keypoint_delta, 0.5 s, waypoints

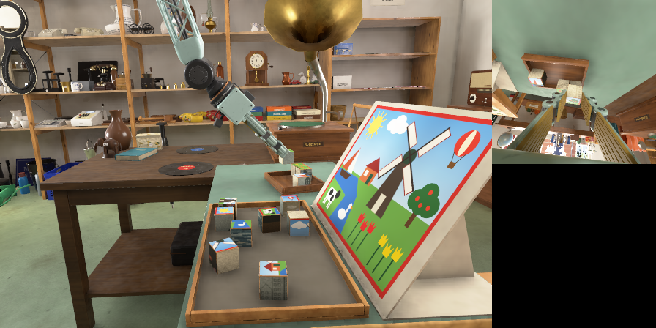R 100 197 1020, 69 71 14, -19 -1 98, 39. Camera 307, -1 24 97, 100 3 0

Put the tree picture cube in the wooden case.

R502502500493499541505501467
